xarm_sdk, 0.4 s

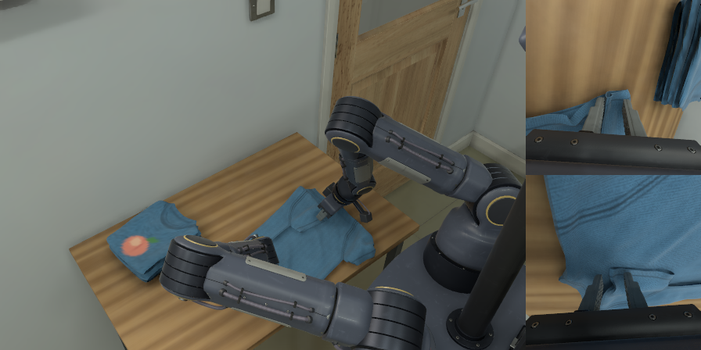R 460 -182 27, 42 0 -91, 5 100 3, 31. L 526 152 28, 57 0 -82, 82 -5 57, 26. Base. Camera -76 630 1105, 50 -52 -69, -73 -68 -2
right.set_servo_cartesian([460.5, -181.8, 27.4, 178.3, 24.6, 176.7])
right.set_gripper_position(236)
left.set_servo_cartesian([525.9, 152.3, 28.1, 145.2, -1.4, 87.5])
left.set_gripper_position(204)
base.move(0.0, 0.0, 0.0)

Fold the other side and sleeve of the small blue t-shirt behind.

right.set_servo_cartesian([449.0, -181.6, 68.2, 178.4, 24.6, 176.7])
left.set_servo_cartesian([504.0, 152.0, 66.7, 145.1, -1.5, 87.5])
base.move(0.0, -0.1, 0.0)
